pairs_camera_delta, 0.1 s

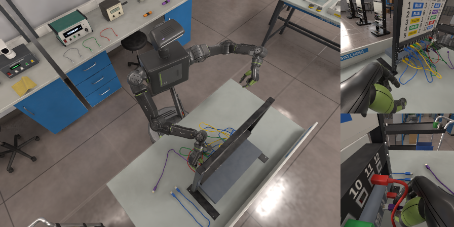R 187 353 1189, 42 81 41, -83 53 -20, 2, tips 12 34 124, 16 57 126, 6 45 63, -10 43 56, -22 42 51. L 486 -198 1277, -57 56 61, -29 -83 48, 14, tips 15 -26 124, 15 -67 126, 7 -44 74, -10 -40 66, -21 -39 60. Base. Camera 1322, -6 -49 -87

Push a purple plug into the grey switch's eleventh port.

R: position x=-1 y=+1 z=+2 rotation rx=+0.0 ry=+0.0 rz=+0.0 grip=-2 thumb thumb_x=+6 thumb_y=+17 thumb_z=-6 index index_x=+3 index_y=-19 index_z=-8 middle middle_x=+0 middle_y=+0 middle_z=+0 ring ring_x=+0 ring_y=+0 ring_z=+0 little little_x=+0 little_y=+0 little_z=+0 | L: position x=+0 y=+0 z=+0 grip=-1 thumb thumb_x=+0 thumb_y=+0 thumb_z=+0 index index_x=+0 index_y=+0 index_z=+0 middle middle_x=+0 middle_y=+0 middle_z=+0 ring ring_x=+0 ring_y=+0 ring_z=+0 little little_x=+0 little_y=+0 little_z=+0 | base forward=+0 left=+0 turn_left=+0.0
